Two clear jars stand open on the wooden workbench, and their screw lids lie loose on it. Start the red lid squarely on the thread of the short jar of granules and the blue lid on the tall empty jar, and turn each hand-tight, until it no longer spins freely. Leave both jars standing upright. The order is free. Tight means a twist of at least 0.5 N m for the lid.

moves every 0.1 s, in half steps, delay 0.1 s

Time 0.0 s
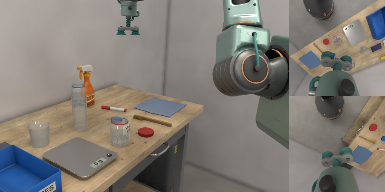C519 R595525500500600500402500480040e660460468 L489520468500600500402500481040e555452433

hold
R500506500 L500506500
R500520500e500518500 L500518500e500518500
R500536500e500536500 L500536500e500536500
R500548500e501548502 L500548500e501546502
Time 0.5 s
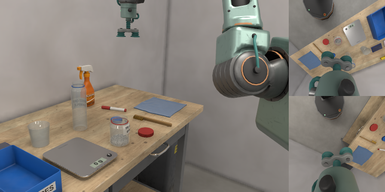C519 R595528499500600500402500480040e660461468 L489523468500600500402500481040e555453434

R500552500e502546506 L500552500e502546506
R500548500e503544503 L500548500e501544504
R502538499e499542498 L502538499e499542498
R502520499e497532490 L502522499e499534490
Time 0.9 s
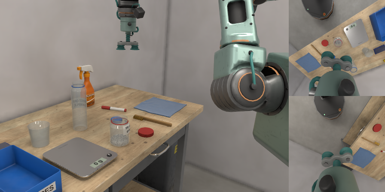C519 R595538500500600500402500480040e660471469 L488533468500600500402500481040e555462434

hold
hold
hold
R500504500
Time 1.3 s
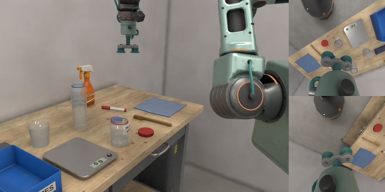C519 R595540499500600500402500480040e660475468 L489535468500600500402500481040e555467433

hold
L502510508500492500500
L503530520500480500500
L507554535500458500500
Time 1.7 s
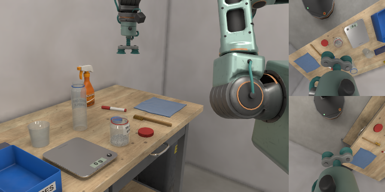C519 R595540499500600500402500480040e660475468 L489537469500600500403500477040e555467433

L507576550500428500500
L509586558500410500500
L511590559500402500500
L514590554501402502500
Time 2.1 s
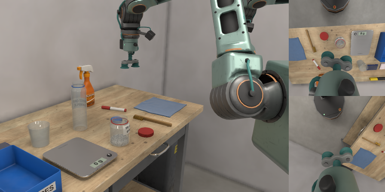C519 R595540500500600500402500480040e660475468 L491555481501600500433500425040e551471441

L519592549501400502500e483528539
L523592541502402501500e483528539
L527592539502402501500e482528536
L529592534502404501500
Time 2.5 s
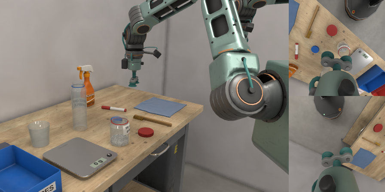C519 R595540499500600500402500480040e660475468 L495572489500600500490500400040e548476447

L532592529501404502500
L535594524500402500500
L534596520502400499500
L527590516502410501500
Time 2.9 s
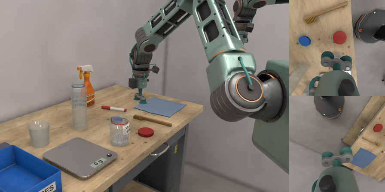C519 R595540499500600500402500480040e660475468 L502594495501600500564499424040e541484456

L521580511501422502500e481540530
L514566507501442502500e484536527
L507548502502472499500e489528520
L504528501e495516512
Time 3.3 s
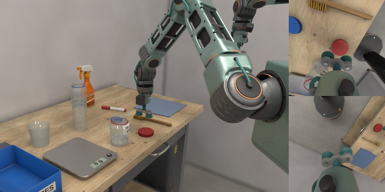C519 R595540500500600500402500480040e660475468 L505608497500600500590500456040e538492461

L502512499e500508506
Le501500502
hold
hold
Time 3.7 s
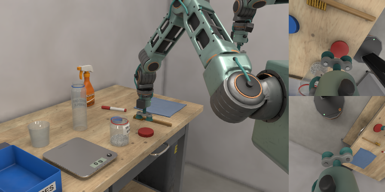C519 R595540499500600500402500480040e660475468 L506610497500600500590500456040e537493462

L500524500500500500460
L502546499
L502558499499500502500
L502556501
L502544501
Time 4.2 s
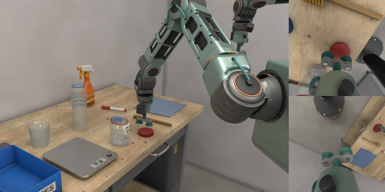C519 R595540499500600500402500480040e660475468 L506617497500600500590500456000e536498465

L502530499
hold
hold
L500504500
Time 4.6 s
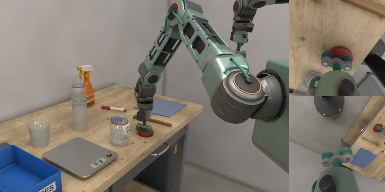C519 R595540499500600500402500480040e660475468 L506624497500600500590500456000e534503468

hold
hold
L500482500500496500500
L499452498500488500500
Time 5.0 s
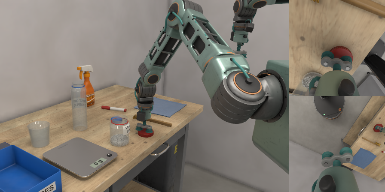C519 R595540499500600500402500480040e660475468 L506624497500600500590500456000e535503468

L497414497501476502500
L494384493501464502500e518418444
L488370485501458502500e518416433
L474374478501456502500
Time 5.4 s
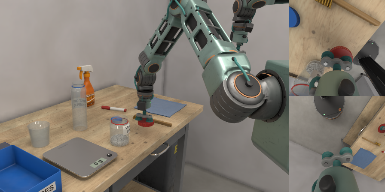C519 R595540500500600500402500480040e660475468 L505608496500600500596500471000e536491460

L447404462501456502500
L417434443499454502500
L406464432499456502500
L407484429499460502500
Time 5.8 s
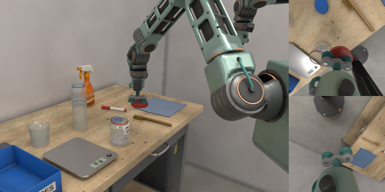C519 R595540499500600500402500480040e660475468 L493586487500600500600500507000e530477443

L432518445499470502500
L458542466499478504500e469522508
L479548485499488504500e483524521
L493536496
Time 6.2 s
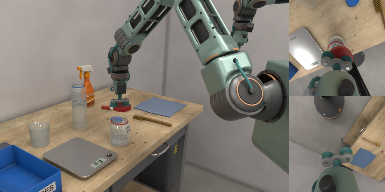C519 R595540499500600500402500480040e660475468 L480589477500600500597500525000e523479441

L498520501
hold
hold
hold
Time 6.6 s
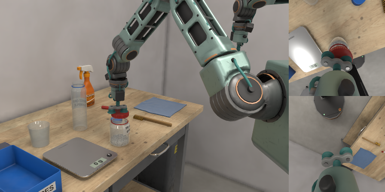C519 R595540500500600500402500480040e660475468 L479594476499600500596501527000e521482443

L500506500
L499514498
L499516496
L499512498
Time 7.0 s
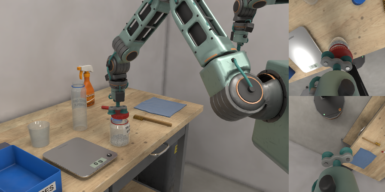C519 R595540500500600500402500480040e660475468 L479596476499600500596501527000e521483443

L500510500
L500510500499500504500
L500510500
L500510500
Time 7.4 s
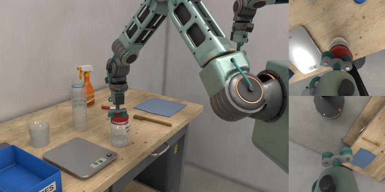C519 R595540499500600500402500480040e660475468 L479598476498600500596502527000e520484445

L500506500
hold
hold
hold
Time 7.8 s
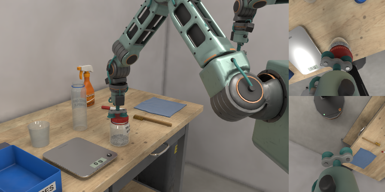C519 R595540499500600500402500480040e660475468 L479599476498600500596502527000e520484445

L500508500501502502500
L500512500501510502500
L501514502499526502500
L501516504499546502500
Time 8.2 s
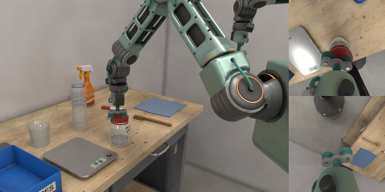C519 R595540499500600500402500480040e660475468 L479599476499600500597501525000e520484445

L500518506498570501500
L502518506498588501500e519518532
L502518508499596502500e524518535
L504518507499600502500e523518533
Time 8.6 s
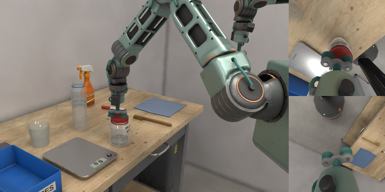C519 R595540499500600500402500480040e660475468 L479599477499600500598501480000e522486448

L505518505499600502500e523520531
L505520505500598500500e523520531
L505518503500598500500e520522530
R497500503 L507518502500600500500e520522530
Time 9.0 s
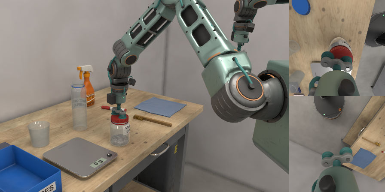C519 R595540499500600500402500480040e660475468 L480600478499600500562501421000e527488454

L507518502500600500500e520522528
L506518500500596500500e517520526
L504518499500572500500e511518520
L502516499500548500500e506514515
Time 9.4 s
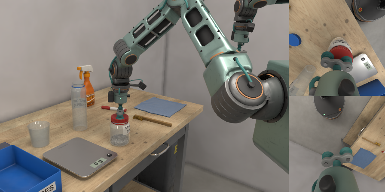C519 R596540499499600500402500480040e660475468 L482600479499600501490501401000e533491459

L500516500500524500500e500512508
Le495510505
hold
hold
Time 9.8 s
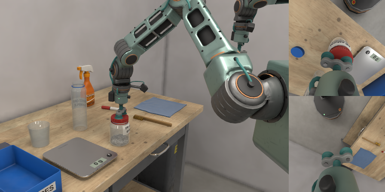C519 R596540499499600500402500480040e660475468 L482600478499600501475500403000e533492460

R483514506499500511500 L503492505
R468528512500500523500 L514470513500496500500
R453544518499498535500 L539456539500472500500
R447556518498498548500 L569452565502444499500
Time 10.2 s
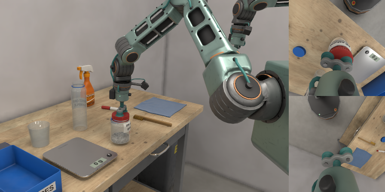C519 R590544501489599500403490480040e663478472 L484597480498600500478499402000e536490459

R444564517498500554500 L587466581504430501500e543476491
R440570514497502559500 L595480585504426501500e541486498
R440576509497502559500 L589492578504428501500e533494502
R443578505497504559500 L580496568504434501500e527496501
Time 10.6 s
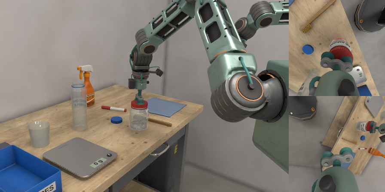C519 R577559504450586498415450481040e677499493 L504590499498600498533499406000e547485457

R444580498499506558500 L571506558506442500500e520502505
R449580495499508558500 L562516546506452500500e515510511
R449582495498512556500 L543530530504462501500e508516516
R445584494500518554500 L525540518502472501500e501520520
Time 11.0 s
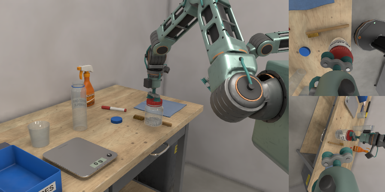C519 R567574504423564499437424485040e682517502 L516592508499600499562500422000e550486459

R442582492501524551500 L509538510502486501500e498520517
R442580490502530547500 L503530503e499516513
R443574488501538543500 L500522500e501512510
R445566486502544539500 L499516498e500510508
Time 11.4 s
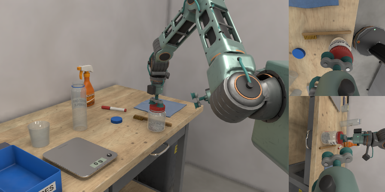C519 R555590503407535515464407493040e680547507 L518600510499600500569500428000e549490462

R446568483503546534500 L499520498e501512510
R446566483502546531500 L499526498e501514510
R448560485502542524500 L500528500e501514510
R455554485503538520500 Le503514510
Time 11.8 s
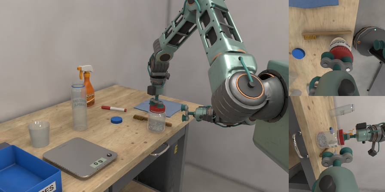C519 R545603499411513544486401501040e666576501 L519600510499600500569501428000e549491463

R462544487505532517500 L500526500501500502500
R468536490502528516500
R475526492503522512500
R482520494502516506500
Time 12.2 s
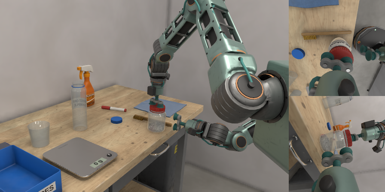C519 R537612496422501563498400500040e646593487 L519600510499600500569501428000e549491463

R489510499501508504500
hold
hold
R497502503
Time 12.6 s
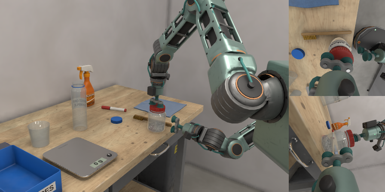C519 R536613496425500566500400500040e643595484 L519601510499600500569501428000e549491463

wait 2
R495502505
R495504505
R495504505
hold
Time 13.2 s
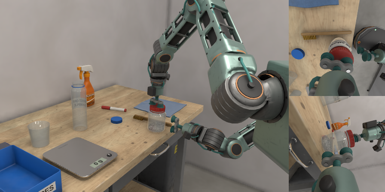C519 R536613496425500566500400500040e643595484 L519601510499600500569501428000e549491463

hold
hold
R482508511499500498460
R466512519
R461510525
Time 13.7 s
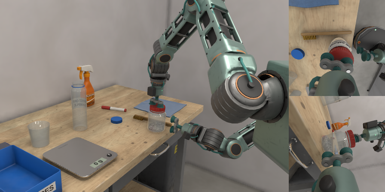C519 R535614497425500566500400500040e642595483 L519601510498600500569501428000e549491463

R467506525
R475504521
R484504517
R490502511
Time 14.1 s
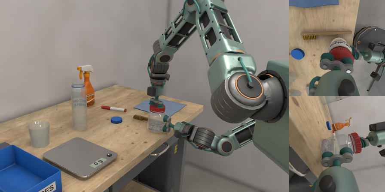C519 R528615501425500566500400500000e638595481 L519601510499600500569501428000e549491463

hold
hold
L500520500501522502500
L502522501501548502500
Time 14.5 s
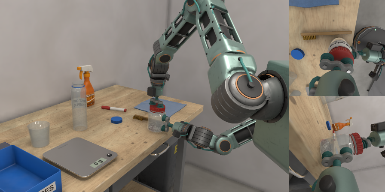C519 R527615502425500566500400500000e638595481 L519601510499600500569501427000e549492464

L504524501500574500500
L506526500500590500500e528524522
R497500505498502501500 L506528500500600500500e533528522
L506530500498604501500e533530522
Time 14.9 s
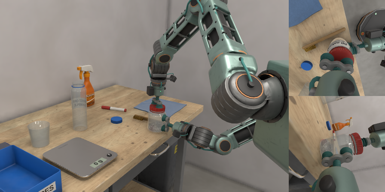C519 R527615502425500566500400500000e638595481 L520602510499600501522501402000e554494466

L506528498498604501500e530528521
R497502505500500500500 L505528497500602500500e528528520
L505528495499602498500
L505528495498600499500e509518512
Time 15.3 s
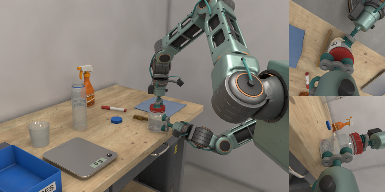C519 R527615502425500566500400500000e637595481 L521602510499600501459500409000e559496468

R497500505 L503528495498582499500
L501528496498562499500e496510507
R497502505 L499526496498552499500e491508504
L499526496498548499500e493510506
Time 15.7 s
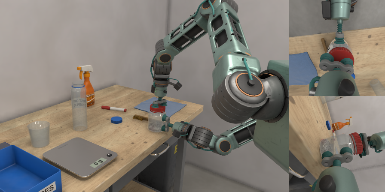C519 R527615502425500566500400500000e637595481 L522602509499600501416500446000e561497468

R498502507 L499526496499548498500e496514509
R500502506499502498500 L499526496499548498500e491510506
L499526496498548499500
R498500507 L497526497498548499500
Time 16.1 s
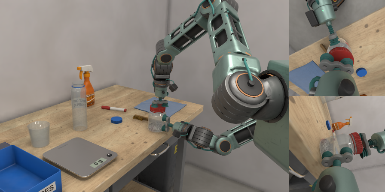C519 R528615502426500567500400500000e638595481 L522602508499600501403499477000e561496468

L497526497498550499500
R498500509500502500500 L497526497497548497500e483508506
L498526499497538497500
R497504503500500500500 L497502503501496502500e504502501
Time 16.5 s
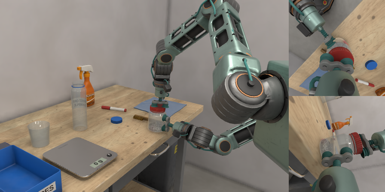C519 R527615502426500567500400500000e637595480 L522602508499600501400499509000e562496468

L497502503e509506504
Le503506503
hold
R499504498
